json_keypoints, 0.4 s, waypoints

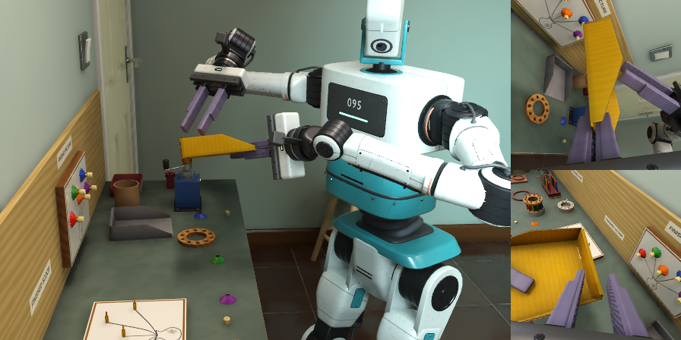R 513 -117 315, 68 38 -63, 48 -88 -1, 33. L 461 -18 275, 24 -92 -31, -7 -33 94, 1. Base. Camera 1098 1022 657, -52 -79 -33, -84 54 2
{"right": {"points": [430.8, -162.8, 390.0, 499.8, -93.9, 315.1, 525.4, -140.8, 314.7]}, "left": {"points": [432.0, 92.5, 311.7, 460.0, -21.5, 284.6, 461.5, -14.3, 264.5]}, "base": [0.0, 0.0, 0.000]}

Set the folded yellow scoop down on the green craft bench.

{"right": {"points": [483.4, -167.8, 372.4, 560.1, -104.6, 300.0, 573.5, -155.3, 289.7]}, "left": {"points": [455.9, 54.8, 291.8, 505.0, -51.0, 261.7, 505.5, -43.4, 242.9]}}
